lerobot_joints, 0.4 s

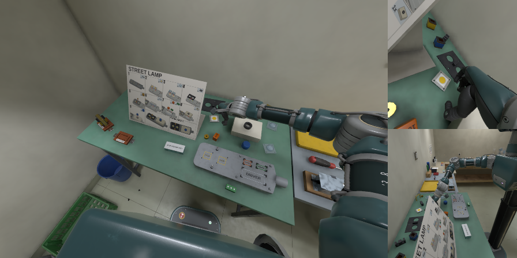R joints 83 35 -108 93 47 -44 62, 610 -43 897, 2 1 -100, 94 34 2, 35, tips 15 12 111, 15 81 112, 6 43 74, -10 40 66, -21 39 60. Torso joints 750. Base. Camera 125 12 1460, 56 12 -82, 20 -98 0
{"j1.pos": 83.5, "j2.pos": 34.5, "j3.pos": -108.1, "j4.pos": 93.2, "j5.pos": 47.2, "j6.pos": -43.9, "j7.pos": 61.8, "grip.pos": 36, "thumb_x.pos": 15.1, "thumb_y.pos": 12.5, "thumb_z.pos": 111.2, "index_x.pos": 15.4, "index_y.pos": 81.5, "index_z.pos": 112.4, "middle_x.pos": 5.9, "middle_y.pos": 43.4, "middle_z.pos": 74.1, "ring_x.pos": -10.1, "ring_y.pos": 39.8, "ring_z.pos": 66.3, "little_x.pos": -21.4, "little_y.pos": 38.8, "little_z.pos": 59.6, "t1.pos": 749.5, "forward.pos": 0.0, "left.pos": 0.0, "turn_left.pos": 0.0}

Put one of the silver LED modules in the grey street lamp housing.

{"j1.pos": 88.5, "j2.pos": 33.0, "j3.pos": -115.1, "j4.pos": 87.0, "j5.pos": 69.7, "j6.pos": -28.8, "j7.pos": 30.3, "grip.pos": 37, "thumb_x.pos": 15.2, "thumb_y.pos": 12.3, "thumb_z.pos": 111.1, "index_x.pos": 15.3, "index_y.pos": 81.5, "index_z.pos": 112.4, "middle_x.pos": 5.9, "middle_y.pos": 43.4, "middle_z.pos": 74.0, "ring_x.pos": -10.2, "ring_y.pos": 40.0, "ring_z.pos": 66.2, "little_x.pos": -21.2, "little_y.pos": 38.8, "little_z.pos": 59.5, "t1.pos": 748.3, "forward.pos": 0.0, "left.pos": 0.2, "turn_left.pos": 0.0}
